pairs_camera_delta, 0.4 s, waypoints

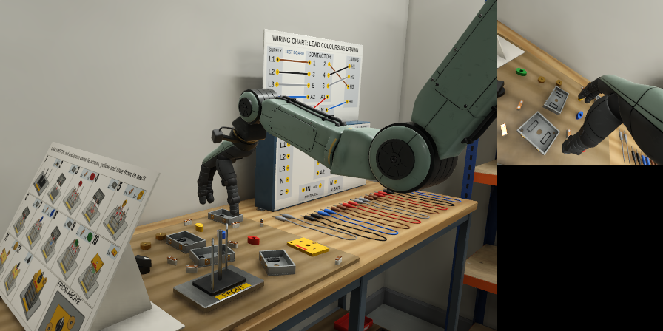R -69 87 962, -1 98 18, -60 -15 79, 100, tips 20 -4 149, 30 116 150, 8 116 150, -13 48 80. Base. Camera 399, 2 -98 -19

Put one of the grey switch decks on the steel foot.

position x=-81 y=+58 z=+38 rotation rx=+0.5 ry=-5.7 rz=-0.4 grip=+1 thumb thumb_x=+0 thumb_y=+0 thumb_z=+0 index index_x=+1 index_y=+0 index_z=+0 middle middle_x=+0 middle_y=+0 middle_z=+0 ring ring_x=+0 ring_y=+0 ring_z=+0
